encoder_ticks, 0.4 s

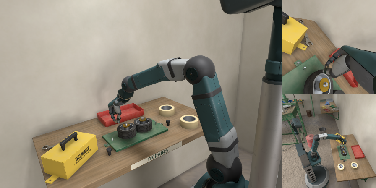R joints 9 11 101 30 0, 612 -76 957, 0 0 -100, 99 -16 0, 5, tips 15 34 124, 16 62 125, 7 45 63. Torso joints 456. Base. Camera -68 630 1434, 55 -76 -34, -82 -56 -7
2155,2174,3202,2395,2047,5,15,34,124,16,62,125,7,45,63,456,0,0,2048

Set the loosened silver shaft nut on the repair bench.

2121,2272,3166,2333,2050,0,17,49,119,18,46,120,7,45,63,456,0,0,2048
